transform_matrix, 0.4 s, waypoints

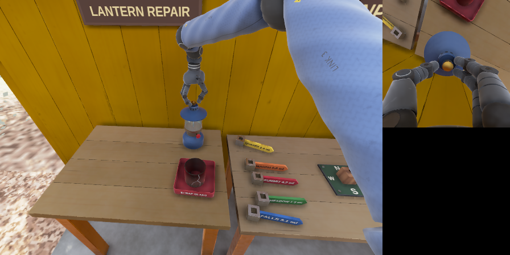R 973 60 315, 0 0 -100, -37 93 0, 33, tips 0 -29 177, 15 27 178, -15 27 178. Camera 145 5 800, 77 7 -63, 8 -100 0
matrix: -0.929 -0.369 -0.001 0.973 -0.369 0.929 -0.005 0.060 0.003 -0.004 -1.000 0.315; gripper: 0.033; thumb: 0.000 -0.029 0.177; index: 0.015 0.027 0.178; middle: -0.015 0.027 0.178

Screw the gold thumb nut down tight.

matrix: -0.365 -0.931 0.008 0.975 -0.931 0.365 -0.003 0.061 0.000 -0.008 -1.000 0.315; thumb: 0.000 -0.029 0.176
